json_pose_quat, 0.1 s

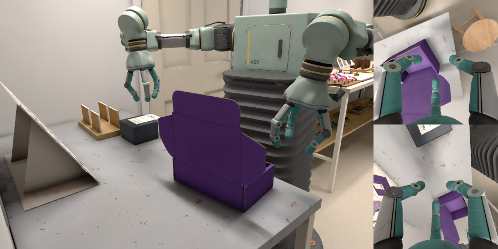R 476 -258 203, 0 13 -99, -42 90 11, 50, tips 0 -33 147, 29 17 147, -29 17 146. L 493 237 163, 7 -18 -98, 4 98 -17, 64, tips 0 40 147, 35 -20 147, -35 -20 147. Base. Camera 1099 415 416, -74 -59 -33, -62 79 -3
{"right": {"position": [0.476, -0.258, 0.203], "rotation": [0.014, -0.215, 0.975, 0.062], "gripper": 0.050, "thumb": [0.000, -0.033, 0.147], "index": [0.029, 0.017, 0.147], "middle": [-0.029, 0.017, 0.146]}, "left": {"position": [0.493, 0.237, 0.163], "rotation": [0.035, 0.015, 0.995, -0.088], "gripper": 0.064, "thumb": [0.000, 0.040, 0.147], "index": [0.035, -0.020, 0.147], "middle": [-0.035, -0.020, 0.147]}, "base": [0.000, 0.000, 0.000]}

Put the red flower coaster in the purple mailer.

{"right": {"position": [0.458, -0.320, 0.191], "rotation": [0.012, -0.304, 0.951, 0.048], "thumb": [0.000, -0.033, 0.146], "index": [0.029, 0.017, 0.146]}, "left": {"index": [0.034, -0.020, 0.146]}}
